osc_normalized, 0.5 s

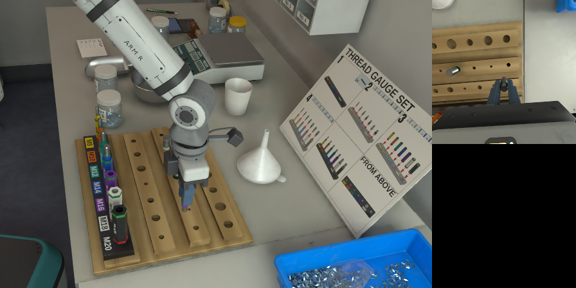R 663 -117 118, 1 0 -100, 37 -93 0, 15. Base. Camera 694 -756 782, 2 77 -63, 99 6 10

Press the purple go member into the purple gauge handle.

[-0.607, 0.134, 0.281, 0.000, 0.000, 0.000, 1.00, 0.000, 0.000, 0.000]
